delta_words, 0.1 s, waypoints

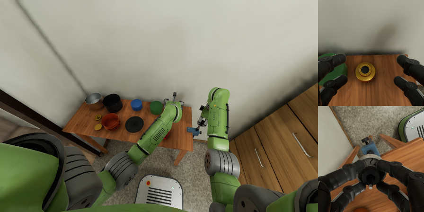R 298 637 369, -1 100 0, -55 -1 -83, 16, tips 19 -16 147, 18 16 147, -18 16 147, -18 -16 146. L 103 578 481, 16 61 77, 98 0 -20, 74, tips 18 45 147, 18 -45 146, -18 -45 146, -18 45 146. Base. Head 9 52. Camera 1588, 0 78 62, 100 0 0

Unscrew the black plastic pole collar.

R away 1 cw 40 open 1t500500500i500500500m500500500r500500500 L right 0 tipaway 0 open 1t500501500i500500500m500500500r500500500 B500500500 E495498
